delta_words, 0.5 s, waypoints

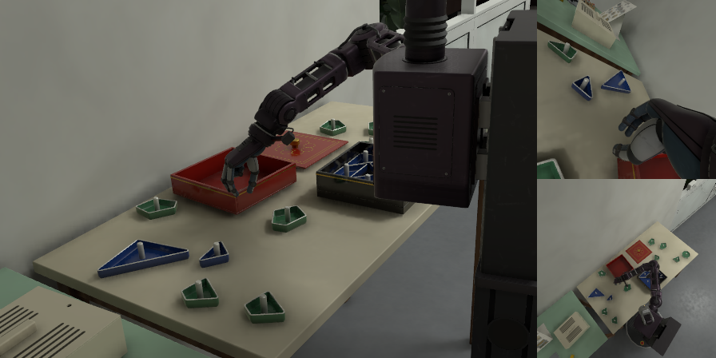R -103 585 1303, -5 100 -2, -96 -5 -28, 19, tips 13 24 105, 20 55 106, 5 55 105, -8 33 56, -18 32 50. Base. Camera 673, -3 40 92, 100 8 0

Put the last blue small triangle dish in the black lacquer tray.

R left 52 down 20 near 148 cw 2 close 1t500500500i500500500m500501500r500500500l501500500 B500500500
